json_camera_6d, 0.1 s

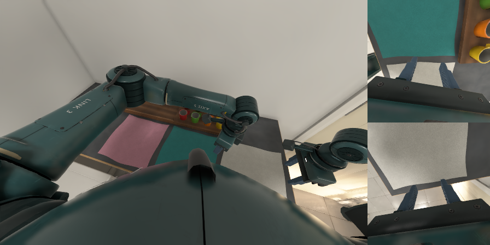R 383 178 437, 2 61 79, 29 -76 58, 56. L 143 89 486, -6 57 82, 55 -67 50, 53. Base. Head 6 52. Camera 529, 0 -62 -78
{"right": {"position": [0.383, 0.178, 0.437], "rotation": [-0.957, -0.216, 0.195, 0.290, -0.760, 0.581], "gripper": 0.056}, "left": {"position": [0.143, 0.089, 0.486], "rotation": [-0.835, -0.479, 0.272, 0.547, -0.668, 0.504], "gripper": 0.053}, "base": [0.000, 0.000, 0.000], "head": [0.101, 0.901]}

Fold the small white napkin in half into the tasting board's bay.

{"right": {"position": [0.383, 0.178, 0.437], "rotation": [-0.957, -0.217, 0.195, 0.290, -0.761, 0.581], "gripper": 0.056}, "left": {"position": [0.161, 0.109, 0.481], "rotation": [-0.897, -0.373, 0.237, 0.440, -0.717, 0.540], "gripper": 0.053}, "base": [0.000, 0.000, 0.000], "head": [0.100, 0.901]}
